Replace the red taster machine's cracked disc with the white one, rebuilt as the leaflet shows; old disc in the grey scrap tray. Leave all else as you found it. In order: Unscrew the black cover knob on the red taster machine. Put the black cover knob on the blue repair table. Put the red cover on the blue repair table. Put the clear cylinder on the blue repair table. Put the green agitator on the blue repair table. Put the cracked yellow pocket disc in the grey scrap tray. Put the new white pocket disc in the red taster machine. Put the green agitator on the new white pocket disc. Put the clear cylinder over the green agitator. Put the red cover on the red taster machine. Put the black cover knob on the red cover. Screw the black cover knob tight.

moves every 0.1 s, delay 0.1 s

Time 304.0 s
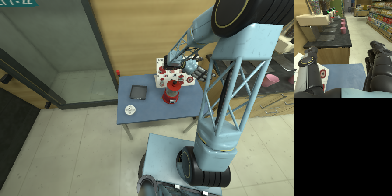C557 R601628398596525510508509401152t500408676i530590678m500590678r470590678e553521321 E511557

hold
E491502
E469506
E436513
E401519
E372525
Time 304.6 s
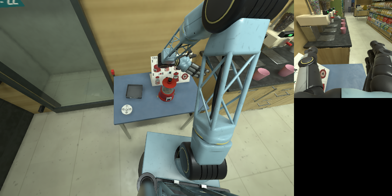C558 R584627407595525520518509402152t500408676i530590678m500590678r470590678e544520326 E505558

E354528
E350529
E360528
E384523
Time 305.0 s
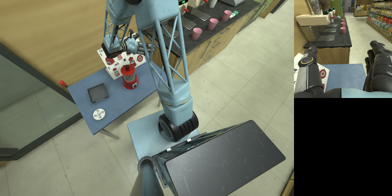C564 R479626429570525567567509426152t500408676i530590678m500590678r470590678e487519339 E473564

E418516
hold
hold
hold
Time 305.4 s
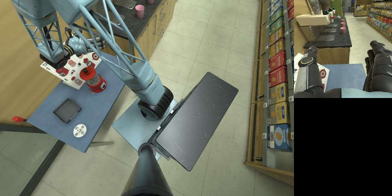C568 R402624407538525589591509459152t500408676i530590678m500590678r470590678e446517327 E450568

hold
hold
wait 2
B497500502
B487500509
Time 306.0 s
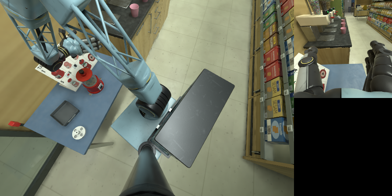C569 R398624405536525590592509461152t500408676i530590678m500590678r470590678e444517326 E448569

B472500519
B458499529
R501498497 B447498537
B440498541
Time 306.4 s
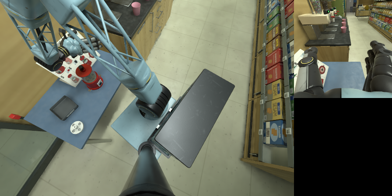C569 R398624405536525590592509461152t500408676i530590678m500590678r470590678e444517326 E448569

B438498541
B442498539
B450498534
B462499525
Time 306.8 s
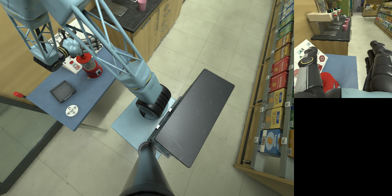C569 R397624404536525590592510461152t500408676i530590678m500590678r470590678e443517327 E448569

B477500514
R500501503
hold
hold
